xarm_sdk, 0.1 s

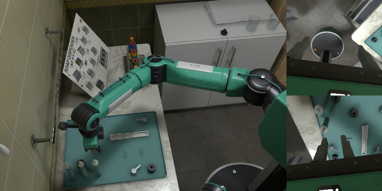R 667 -468 207, 0 -1 -100, -46 -89 1, 31. L 579 -17 361, 0 0 -100, 0 -100 0, 110. Base. Camera 793 47 1175, -34 -50 -79, -83 56 0
right.set_servo_cartesian([666.6, -467.9, 207.0, 179.6, -0.2, -27.6])
right.set_gripper_position(238)
left.set_servo_cartesian([578.5, -16.9, 360.5, -179.9, 0.1, 0.1])
left.set_gripper_position(850)
base.move(0.0, 0.0, 0.0)

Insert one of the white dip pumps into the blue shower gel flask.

right.set_servo_cartesian([687.5, -450.5, 196.3, 179.7, -0.5, -27.5])
left.set_servo_cartesian([578.6, -17.0, 360.2, -179.8, 0.1, 0.1])
